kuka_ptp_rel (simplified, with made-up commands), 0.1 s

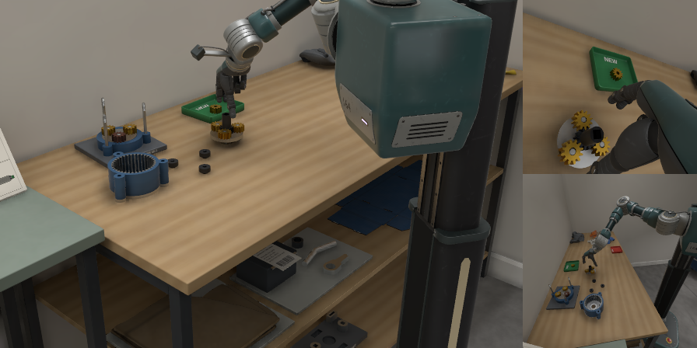R joints 68 123 -104 115 42 -58 106, 178 -627 101, -1 0 -100, 2 -100 0, 96, tips 15 -8 124, 23 102 125, 6 103 125, -10 40 66, -21 38 59. Torso joints 740. Base. Camera 514 959 731, -23 -86 -45, -97 26 1

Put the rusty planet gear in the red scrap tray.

GRIP(92.3)
SET_index({index_x -2.0, index_y 0.1, index_z 0.0})
SET_middle({middle_x -1.0, middle_y -13.8, middle_z -1.0})
